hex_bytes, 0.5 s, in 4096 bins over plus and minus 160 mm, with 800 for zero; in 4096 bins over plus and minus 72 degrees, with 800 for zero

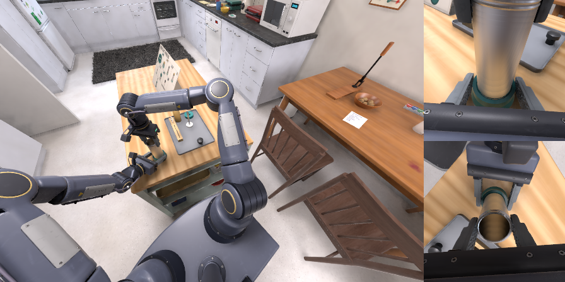R -284 548 391, 0 100 0, -98 0 21, 50. L -285 652 388, 39 41 83, 91 0 -42, 65. Base. Camera 680, 0 81 59, 100 0 0

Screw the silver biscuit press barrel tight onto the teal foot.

8008008047F77F8E3BA238008008008008008007F4800800800
